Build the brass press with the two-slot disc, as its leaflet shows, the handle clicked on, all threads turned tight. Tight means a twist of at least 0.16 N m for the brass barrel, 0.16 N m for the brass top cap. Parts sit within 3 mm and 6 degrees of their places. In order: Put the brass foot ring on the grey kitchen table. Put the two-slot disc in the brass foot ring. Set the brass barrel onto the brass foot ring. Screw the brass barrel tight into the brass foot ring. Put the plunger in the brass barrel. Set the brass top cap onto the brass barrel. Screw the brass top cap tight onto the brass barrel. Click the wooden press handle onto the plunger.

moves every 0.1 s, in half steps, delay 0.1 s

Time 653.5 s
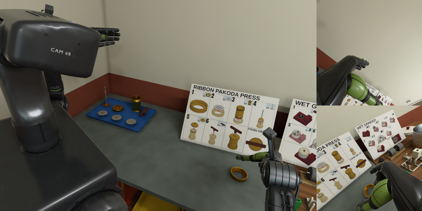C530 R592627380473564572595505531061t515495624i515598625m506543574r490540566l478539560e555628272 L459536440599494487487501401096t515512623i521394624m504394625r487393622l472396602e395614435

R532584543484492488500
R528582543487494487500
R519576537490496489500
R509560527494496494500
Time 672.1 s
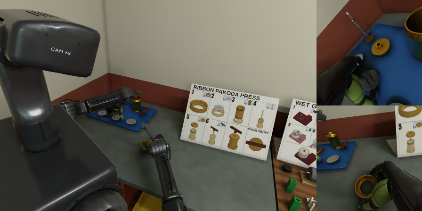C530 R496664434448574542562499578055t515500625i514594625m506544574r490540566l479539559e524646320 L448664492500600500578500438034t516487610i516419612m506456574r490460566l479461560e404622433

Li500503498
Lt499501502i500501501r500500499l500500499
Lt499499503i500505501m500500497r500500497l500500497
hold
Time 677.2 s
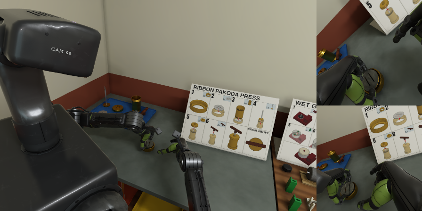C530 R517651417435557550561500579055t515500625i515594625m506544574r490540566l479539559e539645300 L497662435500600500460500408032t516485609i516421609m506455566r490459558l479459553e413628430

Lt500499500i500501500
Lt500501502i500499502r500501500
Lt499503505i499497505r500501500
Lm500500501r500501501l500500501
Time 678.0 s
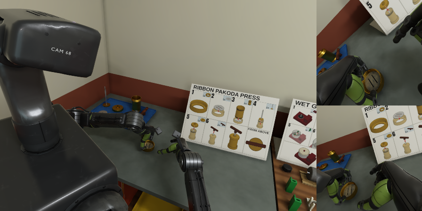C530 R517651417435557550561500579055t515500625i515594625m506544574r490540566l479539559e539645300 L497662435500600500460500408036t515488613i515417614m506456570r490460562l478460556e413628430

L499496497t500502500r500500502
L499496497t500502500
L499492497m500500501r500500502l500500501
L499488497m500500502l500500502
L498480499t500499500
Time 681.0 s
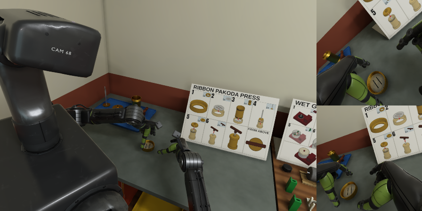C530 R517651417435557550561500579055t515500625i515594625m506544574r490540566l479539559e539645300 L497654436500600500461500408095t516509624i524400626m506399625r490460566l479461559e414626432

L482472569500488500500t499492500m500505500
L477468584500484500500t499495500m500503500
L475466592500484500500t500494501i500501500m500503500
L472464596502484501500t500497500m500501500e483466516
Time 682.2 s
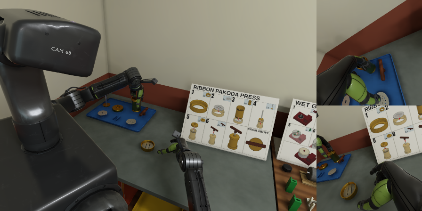C530 R517651417435557550561500579055t515500625i515594625m506544574r490540566l479539559e539645299 L480634498500600499497499400076t515498624i524408625m506407625r490460566l479461559e413609440

L473478594502482501500
L476486590502482501500
L481504570503486499500
L488524542504492500500
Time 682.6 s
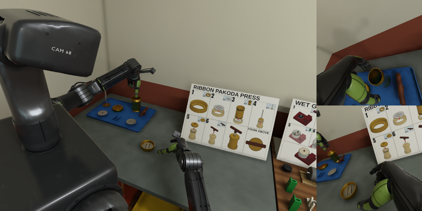C530 R517651417435557550561500579055t515500625i515594625m506544574r490540566l479539559e539645299 L475632518501600499510499400076t515498624i524408625m506407625r490460566l479461559e423603441

L494524517
L498510503
hold
hold
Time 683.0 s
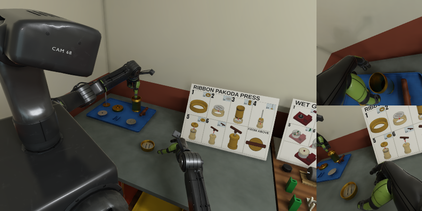C530 R517651417435557550561500579055t515500625i515594625m506544574r490540566l479539559e539645299 L474636521500600500511500401076t515498624i524408625m506407625r490460566l479461559e424604441

L500498496
hold
hold
L500496496
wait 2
L500498496
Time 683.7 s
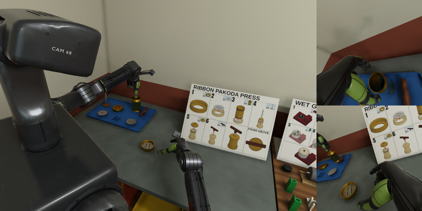C530 R517651417435557550561500579055t515500625i515594625m506544574r490540566l479539559e539645299 L474636520500600500511500401076t515498624i524408625m506407625r490460566l479461559e424604441

L500506496
L500514496
L500522496
L500526496
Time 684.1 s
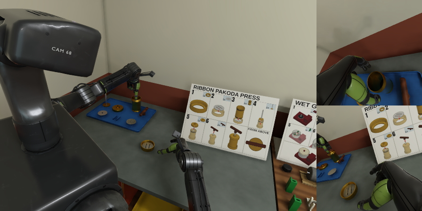C530 R517651417435557550561500579055t515500625i515594625m506544574r490540566l479539559e539645299 L474639520500600500511500401076t515498624i524408625m506407625r490460566l479461559e423605441

L500524496
L499516497
hold
hold
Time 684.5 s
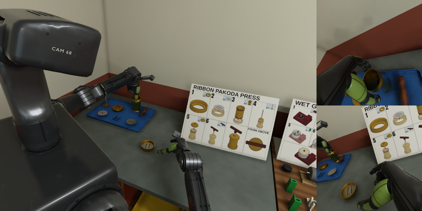C530 R517651417435557550561500579055t515500625i515594625m506544574r490540566l479539559e539645299 L474644520500600500511500401076t515498624i524408625m506407625r490460566l479461559e423607440

hold
L500498496
Lt500495500i500506500m500505500
hold
L499496497t500495500i500506500m500505500
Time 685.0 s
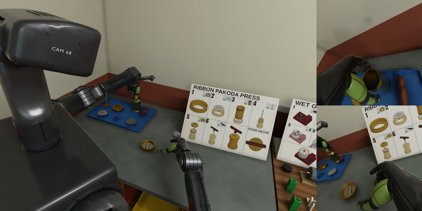C530 R517651417435557550561500579055t515500625i515594625m506544574r490540566l479539559e539645299 L474644520500600500511500401069t515495624i524412625m506411625r490460566l479461559e423607440

Lt500495500i500506500m500505500
Lt500495500i500506500m500505500
Lt500495500i500506500m500505500
Lt500495500i500500501m500505500
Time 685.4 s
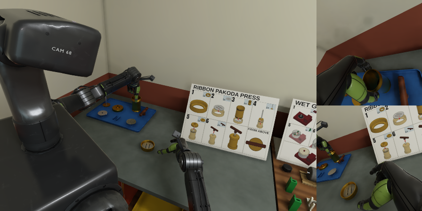C530 R517651417435557550561500579055t515500625i515594625m506544574r490540566l479539559e539645299 L474644520500600500511500401058t515490624i524416626m506417625r490460566l479461559e423607440

Lt500501500m500505500
Lt500494500i500504500m500502500
Lt501484499i499510499m500507499r500500498l500500498
Lt502473496i499514498m500511497r500500497
Lt502472495i499514498m500513497l501500497
Lt502471495i499515498m500514497r500500497
Lr500500497l501499498
Ll501500498
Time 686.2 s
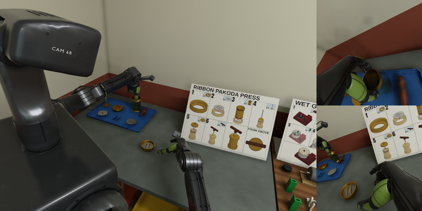C530 R517651417435557550561500579055t515500625i515594625m506544574r490540566l479539559e539645299 L474644520500600500511500401055t515488625i525418625m506419625r490460562l479460556e423607440

Li498515498r500500497l500500498
L499496497500500500500
Lr500499497l500500498
hold
Rt500498500i502502500m500500504
Rt500495500i504506500m499505523 Lt502471494r499499498l500499498
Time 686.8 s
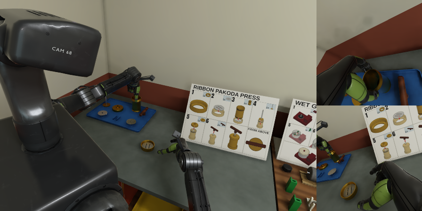C530 R517651417435557550561500579055t515499625i515595625m506543575r490540566l479539559e539645299 L474644520500600500511500401055t515488625i524418625m506419625r490459558l479460553e423607440

Rt500491499i506509499m499528544
Rt500491498i507508499m500552544
Rt500493499i505506499m501553528 Lr500498499l500499499
Rm502538508
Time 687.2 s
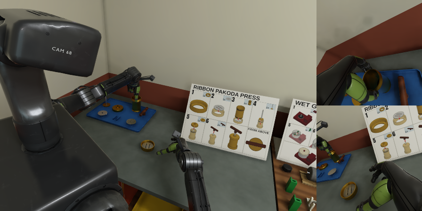C530 R517651417435557550561500579092t515490623i523605624m505588625r490540566l479539559e539645299 L474644520500600500511500401055t515488624i524418625m506418625r490458556l478459551e423607440

Ri501501500m501518501
hold
Rm500503500
R501496498t500509502i500495502m500496500 L499490495e498490503
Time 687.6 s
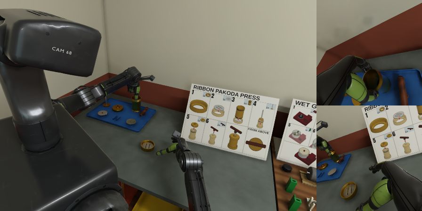C530 R517651417435557550561500579096t515488623i523606624m506606626r490540566l479539559e539645299 L474644520500600500511500401055t515488624i524418625m506418625r490457556l478458551e423607440

R507492500 L497470493
R511488502t500507501 L497450482500496500500
Ri500496500m500496500 L495444450500488500500
Rm500496500 L491452422500480500500
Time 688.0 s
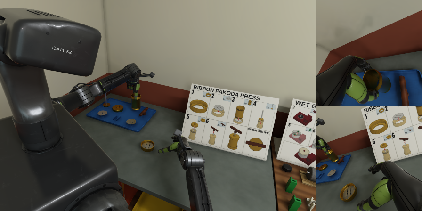C530 R519649418435557550561500579090t515496624i523600626m506601626r490540566l479539559e540644300 L473636515500600500515500401055t515488624i524418625m506418625r490457556l478458551e420605441

Ri500497500 L493464404500476500500
Rt500504501i500501500m500499500 L496472395500474500500
Rt500500501i500499500m500499500 L502480393500472500500
Rt500499500 L510484399498472499500e507504500
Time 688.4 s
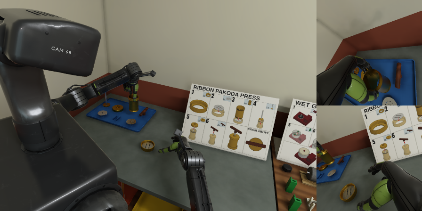C530 R519649418435557550561500579085t515498625i523599626m506598626r490540566l479539559e540644300 L472630494500600501534501406055t515488624i524418625m506418625r490457556l478458551e414608440

L516486416497478501500e498464511
L514488431497482501500e493426519
L511490436497482501500e494412517
L514494427497480501500e511408513
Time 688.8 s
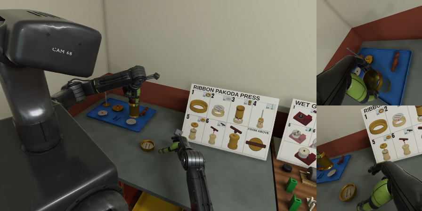C530 R519649418435557550561500579087t515496624i523597626m506598626r490540566l479539559e540644300 L476629478500600501548501412054t515488624i524418625m506418625r490457556l478458551e413596443

L522494417497478501500e527408509
Re500500504 L528494412498474499500e544416501
Re506492501 L535492407500472500500e561424495
Rt500501500 L541496406499472502500e574436489
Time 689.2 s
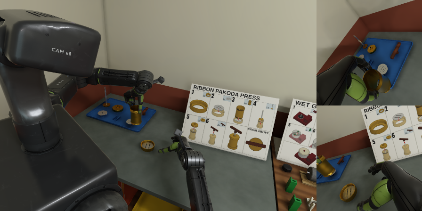C530 R519649418435557550561500579087t515496624i523597626m506598626r490540566l479539559e540643300 L481629459501600501563500423054t515488624i524418625m506418625r490457556l478458551e422578444

L546500404499472502500e585454484
L552506407500472500500e592462476
L555514417498474499500e593464470
L548524433498480499500e580472469
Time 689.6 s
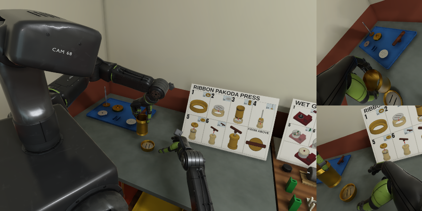C530 R519649418435557550561500579086t515497624i523597626m506598626r490540566l479539559e541643300 L492631440500600501578500437054t515488624i524418625m506418625r490457556l478458551e441569439

L529532459500488500500e554486477
L514530481500494500500e533494485
L504514493e513498494
Le503502499
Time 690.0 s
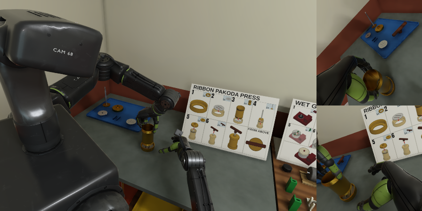C530 R519649418435557550561500579086t515497624i523597626m506598626r490540566l479539559e541643300 L497637435500600501582500442054t515488624i524418625m506418625r490457556l478458551e449567435

hold
hold
hold
L499502497498500499500e504496498
L499508497e505492496
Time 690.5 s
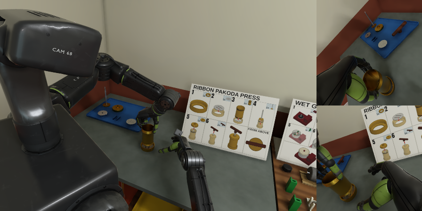C530 R519649418435557550561500579086t515497624i523597626m506598626r490540566l479539559e541643300 L497638435500600500581500442054t515488624i524418625m506418625r490457556l478458551e449567435

L499512497e508494495
L499514497498500499500e508496495
L499510497
L499506497t503472494i498516498
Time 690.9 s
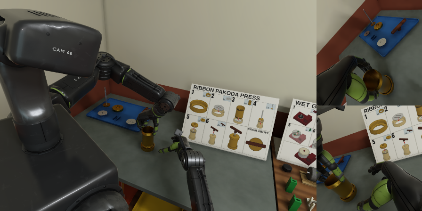C530 R519650418435557550561500579086t515497624i523597626m506598626r490540566l479539559e541643300 L497641434501600499582499442054t515488624i524418625m506418625r490457556l478458551e450566434

L499502497
hold
L499498497
hold
L499498497500506500500
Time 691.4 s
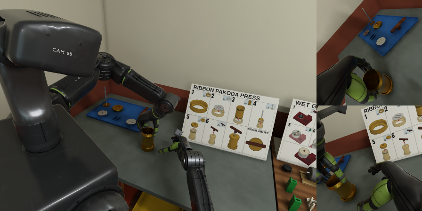C530 R519649418435557550561500579086t515497624i523597626m506598626r490540566l479539559e541643300 L497642434501600499581499442054t515488624i524418625m506418625r490457556l478458551e450566434

L499502497500542500500
L498504499500582500500
L498504499498600499500e455480512
L499504497498604499500
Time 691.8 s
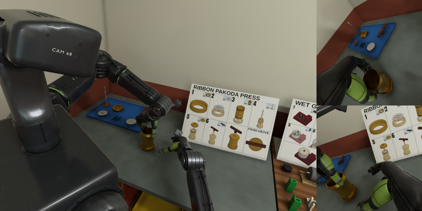C530 R519649418435557550561500579086t515497624i523597626m506598626r490540566l479539559e541643300 L497642435500600499543499410055t516488624i524418625m506418625r490457556l478458551e444563436

L499504497498604499500
L498504496497604501500
L498504496497604501500e399522523
L499504495498604499500e393536519
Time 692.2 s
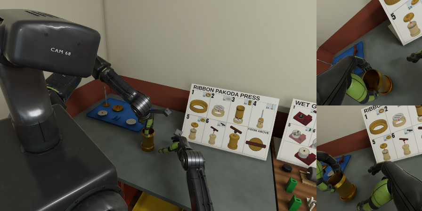C530 R519649418435557550561500579086t515497624i523597626m506598626r490540566l479539559e541643300 L497642435499600499467499406054t516488624i524418625m506418625r490457556l478458551e425563441

L499504495498606499500e392542512
L499504495498604499500
L498504496498590499500
L497504493497576501500e459498494
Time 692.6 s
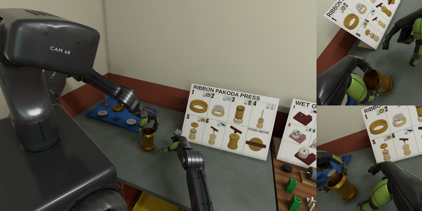C530 R519649418435557550561500579086t515497624i523597626m506598626r490540566l479539559e541643300 L497642435499600501412499453054t515488624i524418625m506418625r490457556l478458551e406569442

L497504493497570501500
L498504496499564502500
L497504498500560500500e495512501
L499504497498558499500e494536506
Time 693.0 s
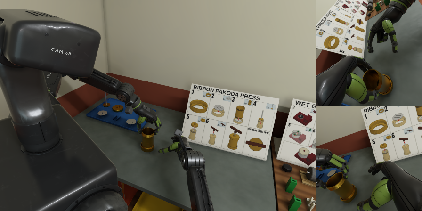C530 R519649418435557550561500579086t515497624i523597626m506598626r490540566l479539559e541643300 L497642435499600502400499501055t516488624i524418625m506419625r490457556l478458551e402569441

L499504497499560502500e502552508
L498504496499568502500e511560509
L498504496497572501500e527560509
L498504496499582502500
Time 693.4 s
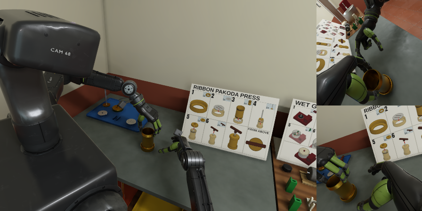C530 R519649418435557550561500579086t515497624i523597626m506598626r490540566l479539559e541643300 L497642435500600502412499548055t516488624i524419625m506419625r490457556l478458551e404580443

L498504496499594502500t501471495i498515498
L499504497499602502500
L498504499499604502500
L497504498499604502500
